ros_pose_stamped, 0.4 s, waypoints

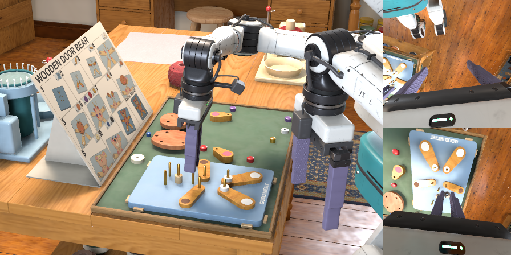R 485 -180 897, 5 -2 -100, 44 90 1, 19. L 357 178 1020, 0 0 -100, 0 100 0, 128. Camera 750 1000 1601, -19 -87 -45, -98 21 1
right_pose: {position: {x: 0.4854, y: -0.1795, z: 0.8972}, orientation: {x: 0.226, y: 0.974, z: -0.002, w: 0.027}}
right_gripper: {position: 0.0187}
left_pose: {position: {x: 0.3568, y: 0.1784, z: 1.0205}, orientation: {x: 0.001, y: -1.000, z: 0.000, w: 0.001}}
left_gripper: {position: 0.1280}

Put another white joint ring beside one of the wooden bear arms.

right_pose: {position: {x: 0.4659, y: -0.1771, z: 0.8803}, orientation: {x: 0.226, y: 0.974, z: -0.002, w: 0.021}}
right_gripper: {position: 0.0004}
left_pose: {position: {x: 0.3570, y: 0.1784, z: 1.0204}, orientation: {x: 0.001, y: -1.000, z: 0.000, w: 0.000}}
